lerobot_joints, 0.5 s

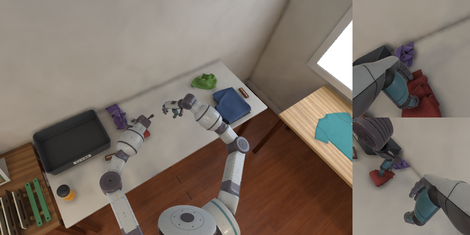R joints 116 57 -61 86 82 -73 0, 870 -381 169, 0 0 -100, 90 43 0, 50, tips 21 23 153, 29 94 155, 6 93 154. L joints 128 3 -94 60 60 -82 82, 955 -128 40, -6 -2 -100, -92 -38 6, 55, tips 21 -20 153, 30 -96 154, 6 -96 154. Torso joints 272. Base. Camera 142 183 1546, 41 -36 -84, -55 -83 8
{"right_j1.pos": 116.1, "right_j2.pos": 57.3, "right_j3.pos": -60.7, "right_j4.pos": 85.7, "right_j5.pos": 82.1, "right_j6.pos": -73.1, "right_j7.pos": 0.4, "right_grip.pos": 42, "right_thumb_x.pos": 21.5, "right_thumb_y.pos": 23.2, "right_thumb_z.pos": 153.3, "right_index_x.pos": 29.4, "right_index_y.pos": 93.5, "right_index_z.pos": 154.9, "right_middle_x.pos": 5.6, "right_middle_y.pos": 93.2, "right_middle_z.pos": 154.5, "left_j1.pos": 127.6, "left_j2.pos": 3.0, "left_j3.pos": -93.6, "left_j4.pos": 59.7, "left_j5.pos": 59.7, "left_j6.pos": -82.1, "left_j7.pos": 82.4, "left_grip.pos": 46, "left_thumb_x.pos": 21.4, "left_thumb_y.pos": -20.0, "left_thumb_z.pos": 153.4, "left_index_x.pos": 29.6, "left_index_y.pos": -95.6, "left_index_z.pos": 154.3, "left_middle_x.pos": 5.8, "left_middle_y.pos": -95.8, "left_middle_z.pos": 154.3, "t1.pos": 272.4, "forward.pos": 0.0, "left.pos": 0.0, "turn_left.pos": 0.0}

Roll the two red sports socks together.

{"right_j1.pos": 116.1, "right_j2.pos": 57.3, "right_j3.pos": -60.7, "right_j4.pos": 85.7, "right_j5.pos": 82.1, "right_j6.pos": -73.2, "right_j7.pos": 0.4, "right_grip.pos": 42, "right_thumb_x.pos": 21.7, "right_thumb_y.pos": 23.0, "right_thumb_z.pos": 153.1, "right_index_x.pos": 29.4, "right_index_y.pos": 92.9, "right_index_z.pos": 154.9, "right_middle_x.pos": 5.7, "right_middle_y.pos": 93.1, "right_middle_z.pos": 154.4, "left_j1.pos": 127.9, "left_j2.pos": 3.1, "left_j3.pos": -94.6, "left_j4.pos": 60.6, "left_j5.pos": 57.5, "left_j6.pos": -81.8, "left_j7.pos": 83.7, "left_grip.pos": 46, "left_thumb_x.pos": 21.3, "left_thumb_y.pos": -19.6, "left_thumb_z.pos": 153.6, "left_index_x.pos": 29.7, "left_index_y.pos": -95.7, "left_index_z.pos": 154.3, "left_middle_x.pos": 5.8, "left_middle_y.pos": -96.5, "left_middle_z.pos": 154.3, "t1.pos": 272.4, "forward.pos": 0.0, "left.pos": -0.1, "turn_left.pos": 0.0}
